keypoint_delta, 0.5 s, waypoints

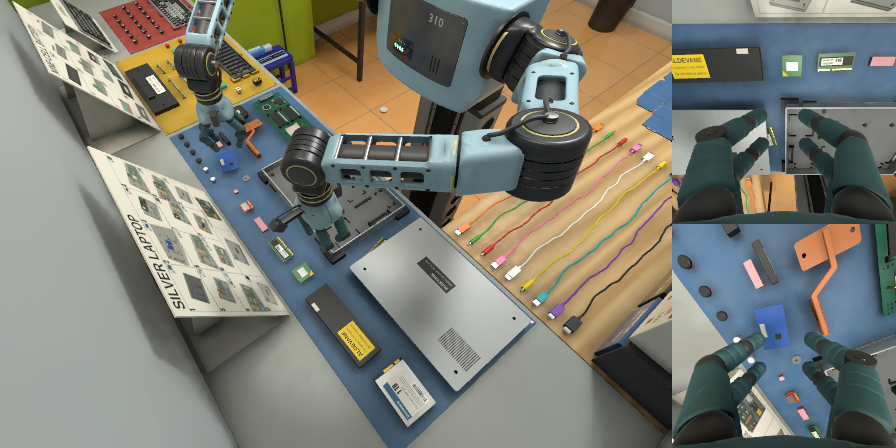R -298 662 694, 1 100 0, 97 -1 22, 40, tips 19 -27 131, 19 29 131, -19 29 131, -19 -29 131. L -38 605 373, 5 100 4, -59 0 81, 32, tips 19 22 131, 19 -25 132, -19 -25 132, -19 25 132. Base. Camera 750, -2 84 55, 100 2 0

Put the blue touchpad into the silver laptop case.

R484529504505499489490500506t500501499i500497500m500497500r500503500 L461582492508499497498499507t500498500i500505500m500505500r500495500 B500500500
